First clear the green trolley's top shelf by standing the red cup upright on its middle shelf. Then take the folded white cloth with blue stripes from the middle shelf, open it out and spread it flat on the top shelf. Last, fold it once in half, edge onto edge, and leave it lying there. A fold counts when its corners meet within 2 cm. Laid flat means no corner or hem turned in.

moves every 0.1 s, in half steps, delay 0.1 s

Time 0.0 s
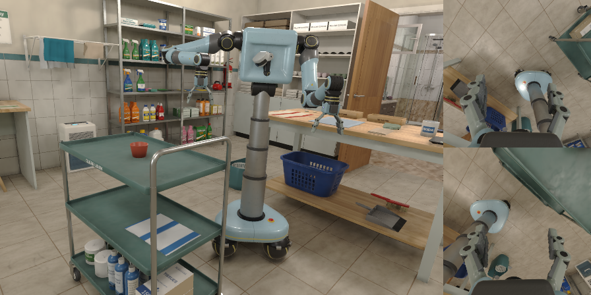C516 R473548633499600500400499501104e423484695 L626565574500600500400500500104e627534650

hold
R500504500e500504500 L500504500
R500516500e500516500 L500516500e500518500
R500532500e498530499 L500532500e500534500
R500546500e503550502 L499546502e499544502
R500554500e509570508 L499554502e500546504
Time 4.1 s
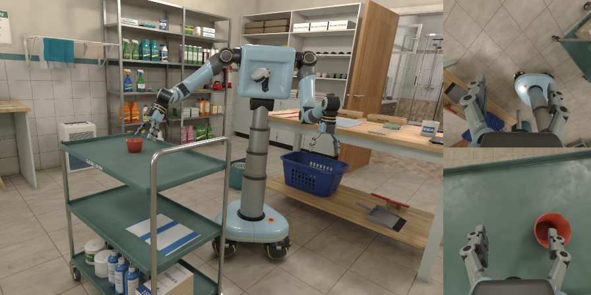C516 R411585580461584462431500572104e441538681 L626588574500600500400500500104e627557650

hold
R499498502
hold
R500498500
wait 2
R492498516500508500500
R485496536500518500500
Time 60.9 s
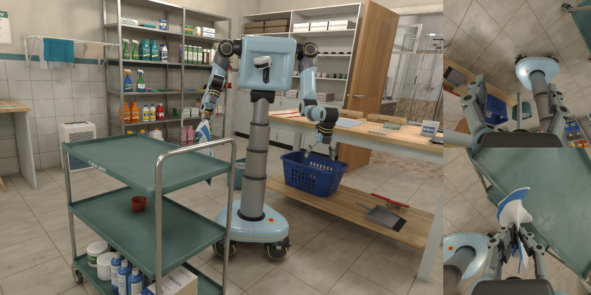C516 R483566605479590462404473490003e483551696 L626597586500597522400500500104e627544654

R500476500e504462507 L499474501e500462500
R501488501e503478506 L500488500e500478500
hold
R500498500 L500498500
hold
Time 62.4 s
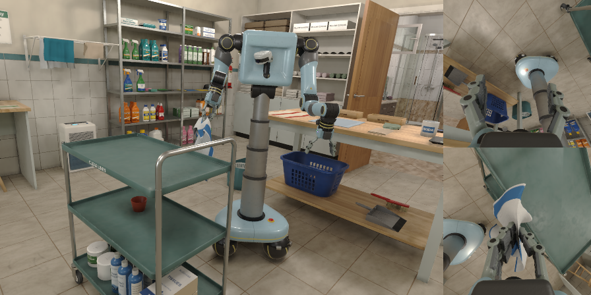C516 R483566604473593473411466470003e492548690 L626594586500597522400500500104e627539654

R499512496520476517500
R500512497521476518500
R501512499521478518500
R501512499520478517500
R499508499517482514500
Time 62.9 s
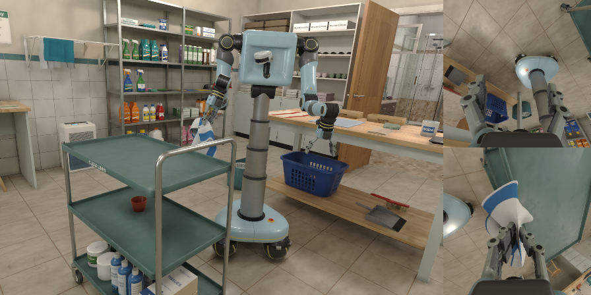C516 R483569603465592484425462447003e501549685 L626594586500597522400500500104e627539654

R499506499513486510500
R500504500507492504500
hold
hold
R500498500499500501500
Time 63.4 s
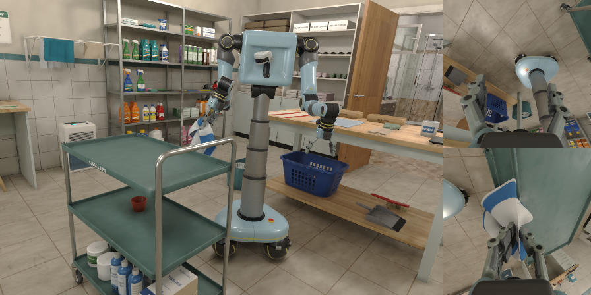C516 R483571603461591488432462437003e506549683 L626594586500597522400500500104e627539654

hold
hold
hold
hold
hold
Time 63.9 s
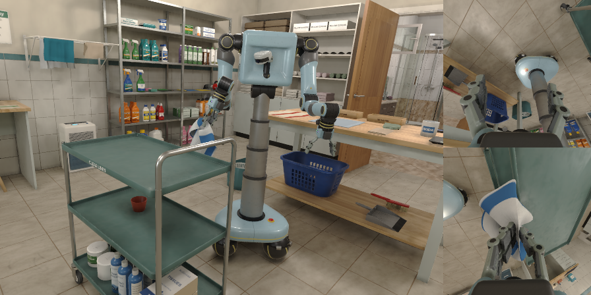C516 R483570603460591488432462437003e506549683 L626594586500597522400500500104e627539654

hold
hold
hold
hold
hold
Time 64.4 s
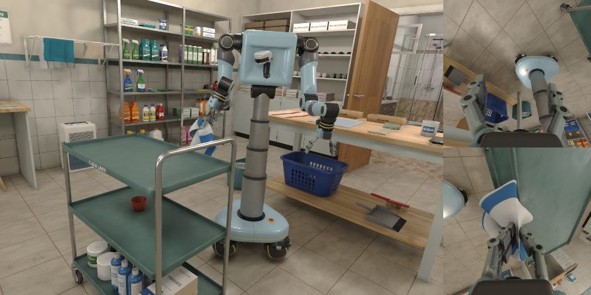C516 R483571603460591488432462437003e506549683 L626594586500597522400500500104e627539654

hold
hold
hold
hold
hold
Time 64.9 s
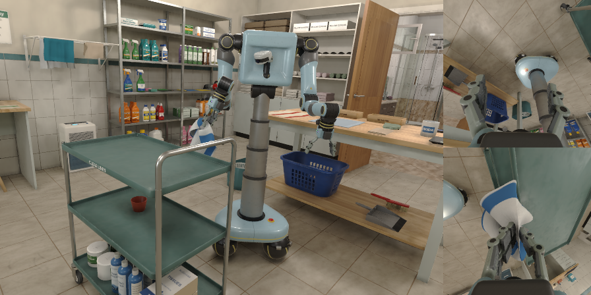C516 R483570603460591488432462437003e506549683 L626594586500597522400500500104e627539654

hold
hold
hold
hold
hold
hold
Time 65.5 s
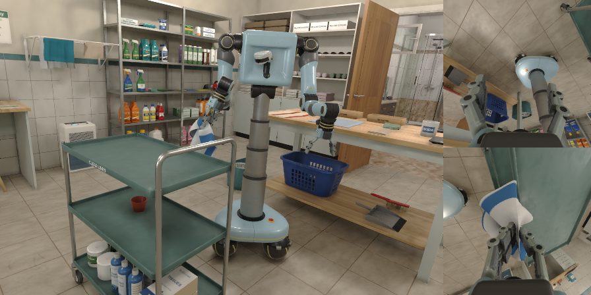C516 R483570603460591488432462437003e506549683 L626594586500597522400500500104e627539654

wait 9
R499500499
R490504487503498503500
R478508473506496506500
R468512458507494507500
R462516450507492507500
R461516448507492507500
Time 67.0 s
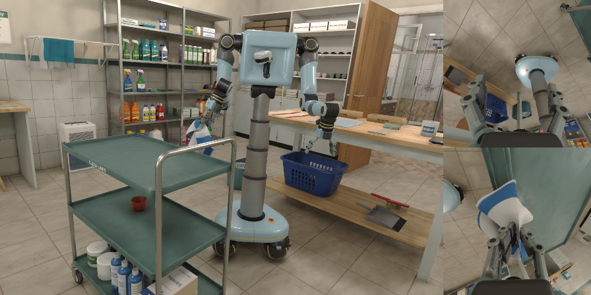C516 R478573596457590490436462433003e501547675 L626594586500597522400500500104e627539654

R460514450507492507500
R458512448504494507500
R458510445500496506500
R460510447499496504500
R458508448
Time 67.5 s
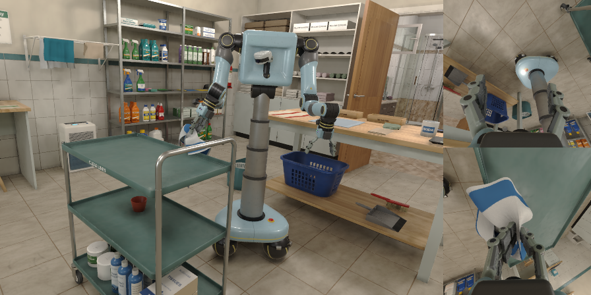C516 R467577583452588492441462429003e495544665 L626594586500597522400500500104e627539654

R457506447499496501500
R458506445497496503500
R457506447
R458506448497498503500
R465504455
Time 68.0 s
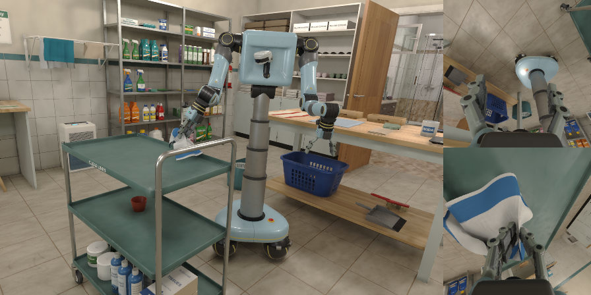C516 R456579568451587491444460428003e489537653 L626594586500597522400500500104e627539654

R474502466497496500500
R487500482
hold
R500498500499500501500
hold
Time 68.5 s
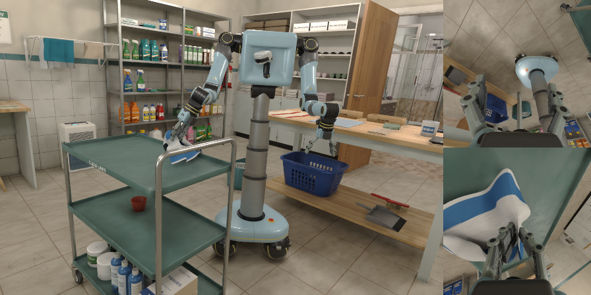C516 R450580561451586489445459427003e487532646 L626594586500597522400500500104e627539654

hold
hold
hold
hold
hold
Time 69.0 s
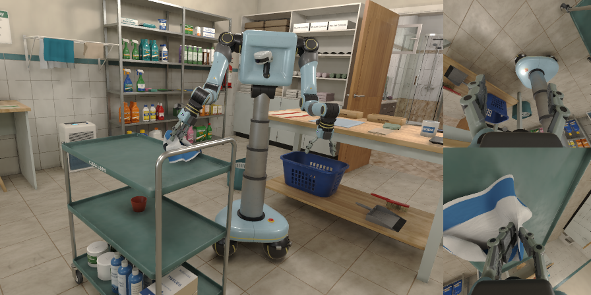C516 R450580561450586489445459427003e487532646 L626594586500597522400500500104e627539654

hold
hold
L501502501
R500498500e500508500 L501508501e500508500
Re499514499 L499514501e500516500
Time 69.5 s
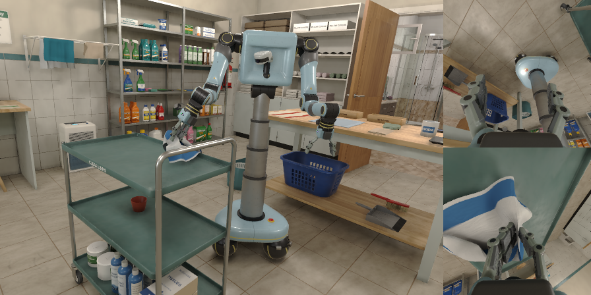C516 R450580561450586489445459427003e487533646 L626595586500597522400500500104e627540654

Re497518500 L499518501e500520500
R500496500e496522499 L500520500e500522500
Re496526499 L500526500e501528499
Re496530499 L500530500e500532500
Re496532496 L500532500e500536500
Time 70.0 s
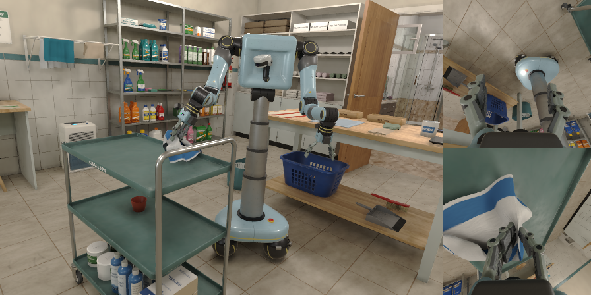C516 R450580560450586489445459427003e486539646 L626601586500597522400500500104e627547654

R499498501e494534494 L501534501e500538500
Re494536494 L501538501e500540500
Re496536493 L499542501e500542500
Re494536492 L499542501e500542500
Re496534490 L500542500e500542500
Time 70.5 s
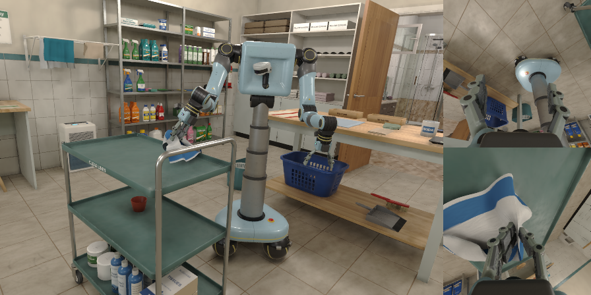C516 R450580561450586489445459427003e485549644 L626612587500597522400500500104e627558654

Re496534490 L501542501e501542499
Re496534490 L500542500e500542500
Re494534489 L500542500e500542500
Re494534489 L500540500e500542500
Re496532487 L501536501e500544500
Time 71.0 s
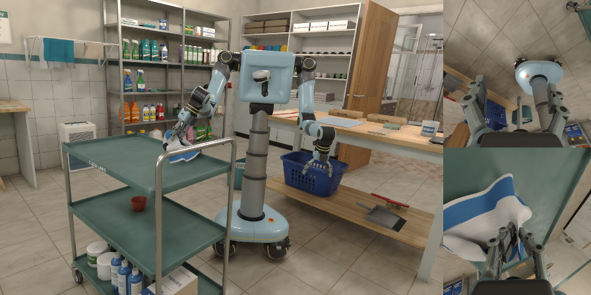C516 R450580560450586488445459427003e483558642 L626624586500597522400500500104e627570654

R499500501e496532487 L500534500e500544500
Re496530487 L499530501e500540500
R500500500e497524489 L499526501e500532500
Re498518490 L500522500e501524499
Re498514493 L500518500e501520499
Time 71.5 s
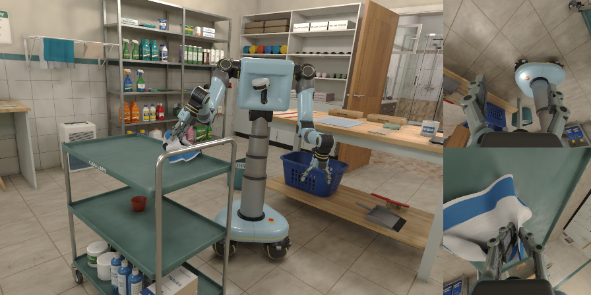C516 R450580560450586489445459427003e482566638 L626632587500597522400500500104e627580654

L500514500e501516499
L501510501e500510500
hold
hold
hold
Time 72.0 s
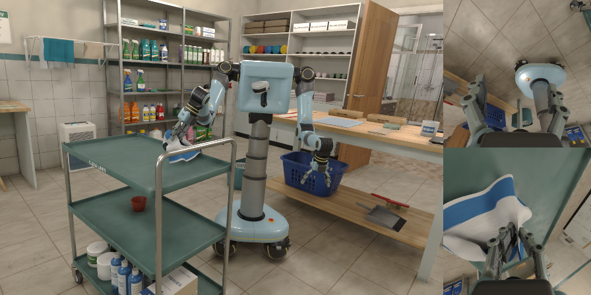C516 R450580560450586489445459428003e482567638 L626635586500597522400500500104e627582654

hold
hold
hold
R487508499500502497500
R470514496498506493500
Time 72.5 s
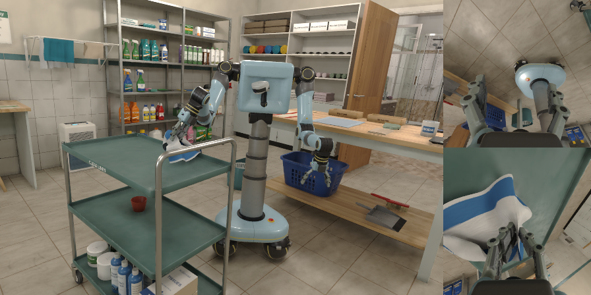C516 R450580560450586489445459428003e481567638 L626635587500597522400500500104e627582654

R455520492496508490500
R448522491496510487500
R445524491496512485500
R443522492494512486500
R443522495493514487500
